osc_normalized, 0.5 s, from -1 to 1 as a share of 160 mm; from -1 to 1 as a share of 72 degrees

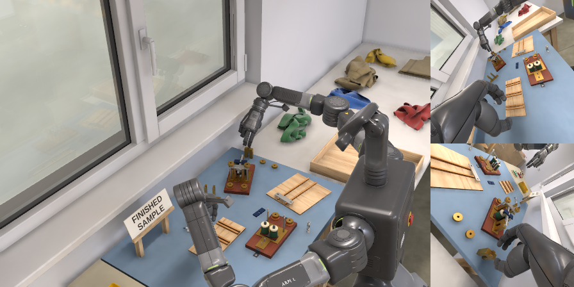R 613 -362 84, 26 2 -97, -9 100 0, 24, tips 15 27 124, 24 66 125, 6 67 125, -10 40 66, -21 39 60. L 451 254 191, 0 0 -100, -25 97 0, 37, tips 15 -20 124, 23 -73 125, 6 -73 126, -10 -41 66, -21 -39 59. Base. Camera -118 1156 1167, 43 -72 -54, -87 -49 -4

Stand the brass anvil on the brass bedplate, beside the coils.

[0.007, 0.000, -0.158, 0.000, 0.000, 0.000, 0.49, 0.000, 0.000, 0.000, 0.000, 0.000, 0.000, 0.000, 0.000, 0.000, 0.000, 0.000, 0.000, 0.000, 0.000, 0.000, 0.000, 0.000, 0.000, 0.000, 0.000, 0.000, 0.23, 0.000, 0.000, 0.000, 0.000, 0.000, 0.000, 0.000, 0.000, 0.000, 0.000, 0.000, 0.000, 0.000, 0.000, 0.000, 0.000, 0.000, 0.000]
